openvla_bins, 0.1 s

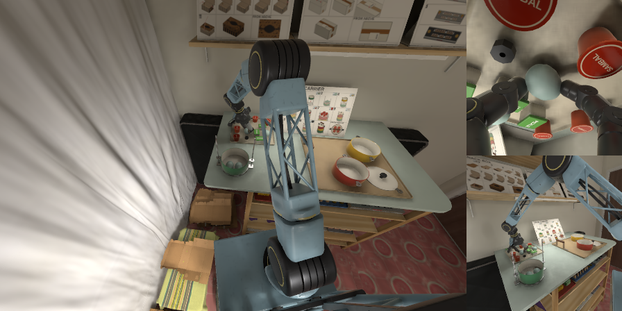R 93 -178 1042, 33 46 82, -52 -64 57, 38, tips 0 -32 176, 30 115 164, 0 29 178, -30 117 163. Base. Camera 697, 0 -67 -74

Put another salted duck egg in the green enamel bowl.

128 128 128 128 128 128 38 128 128 128 128 128 128 128 128 128 128 128 128 128 128 128
